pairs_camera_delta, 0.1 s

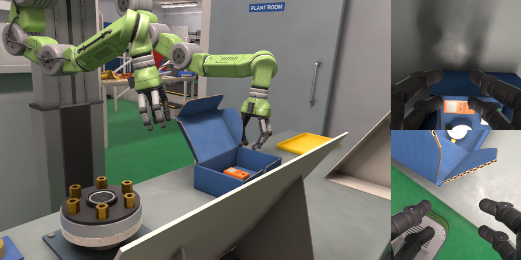R -101 -25 852, 22 94 24, -9 27 -96, 55, tips 19 -36 147, 18 36 146, -18 36 147, -18 -35 147. L 180 44 1003, -14 98 15, 80 20 -57, 30, tips 18 23 146, 18 -23 147, -18 -23 147, -18 23 147. Base. Camera 1269, 5 -96 -27

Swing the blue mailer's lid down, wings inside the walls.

R: position x=+2 y=+2 z=+0 rotation rx=+0.1 ry=+0.0 rz=+0.1 grip=+1 thumb thumb_x=+0 thumb_y=+0 thumb_z=+0 index index_x=+0 index_y=+0 index_z=+0 middle middle_x=+0 middle_y=+0 middle_z=+0 ring ring_x=+0 ring_y=+0 ring_z=+0 | L: position x=-6 y=+16 z=+7 rotation rx=+1.0 ry=+0.1 rz=-0.1 thumb thumb_x=+0 thumb_y=-1 thumb_z=+0 index index_x=+0 index_y=+0 index_z=+0 middle middle_x=+0 middle_y=-14 middle_z=+4 ring ring_x=+0 ring_y=-3 ring_z=-1 | base forward=+0 left=+0 turn_left=+0.0
